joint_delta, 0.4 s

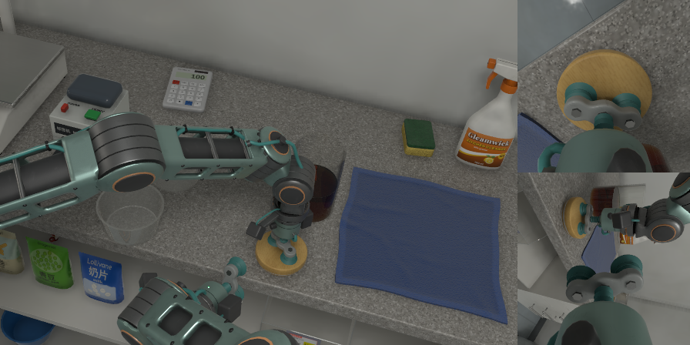R joints 122 9 62 128 51 58 75, 522 30 1103, 84 42 -34, 20 34 92, 40. L joints 114 -16 -17 57 -36 -51 37, 683 130 977, 0 0 -100, 0 100 0, 0. Torso joints 711. Camera 181 -504 1981, 40 59 -71, 87 -49 8

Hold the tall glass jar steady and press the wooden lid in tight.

R457419501412547543574500 L562515508482436431549500
